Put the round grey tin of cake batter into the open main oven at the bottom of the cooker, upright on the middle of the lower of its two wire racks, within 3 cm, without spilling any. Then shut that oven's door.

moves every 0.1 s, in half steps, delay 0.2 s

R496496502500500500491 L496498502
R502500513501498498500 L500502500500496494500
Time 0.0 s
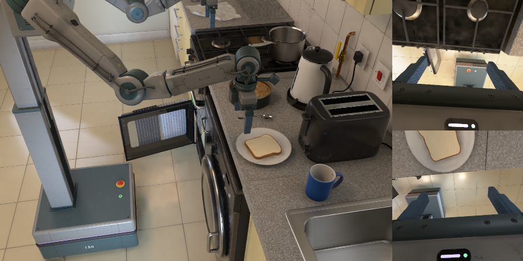C541 R538698483500600500516500401110e451669491 L518698670500600500516500401110e434676656

R511506527502496494473 L504510498500492484500
R527516554505490491500 L512522492500484472500
R541526582507486485466 L520536488499474457500
R550534605510482482500 L528544482500466448500
R554538619510478479481 L533548476498462441500
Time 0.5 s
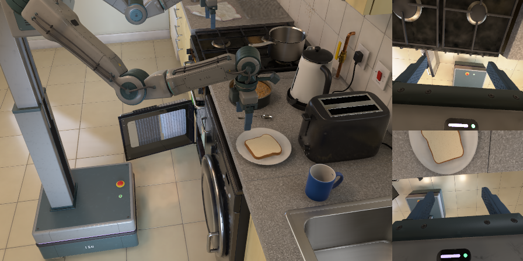C541 R539699485501600501517501401087e452670493 L518699669504600500518500402110e432678656

R557540624510478479500 L536548470495460438500
R558538627511478478488 L537546466492458438500
R558538627511478478500 L538544464490456437500
R555538627512478476500 L535542464489456438500
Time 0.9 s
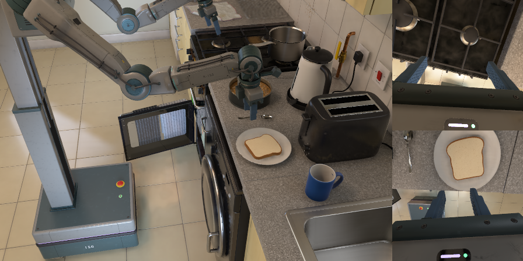C541 R548705502511599507528503404045e454671502 L524707666534594503536491407110e421688651

R553538629511478475500 L531540466489458438500
R552540630511478475500 L526536469488458437500
R549538631509478477500 L519532471486460436500
R546538631509480477500 L511528475486462436500
